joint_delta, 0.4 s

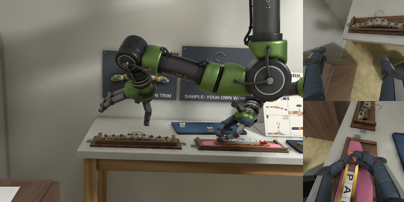R joints 4 -18 92 49 -100 -3, 347 -66 44, 39 64 -66, 90 -42 12, 8, tips 0 -15 145, 12 7 145, -12 13 147. L joints 39 -14 118 36 -112 15, 415 338 169, 65 -2 -76, -45 -82 -36, 126, tips 0 75 145, 12 -74 147, -12 -74 147. Torso joints 773. Base. Camera -402 922 422, 75 -63 -20, -64 -77 4

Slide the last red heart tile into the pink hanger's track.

R484487517475537491492t500505498i500501500m500493497 B500500500
